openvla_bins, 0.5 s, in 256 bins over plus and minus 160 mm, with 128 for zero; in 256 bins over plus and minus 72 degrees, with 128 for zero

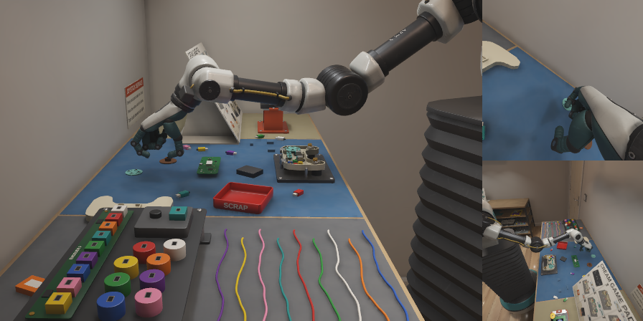R -189 -3 1059, 0 95 31, -100 -2 7, 25, tips 17 19 107, 16 75 108, 6 43 74, -10 40 66, -21 39 59. Base. Camera 372, 0 -95 -31

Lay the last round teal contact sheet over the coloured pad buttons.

128 128 128 128 128 128 67 128 128 128 128 128 128 128 128 128 128 128 128 128 128 128 134 49 135
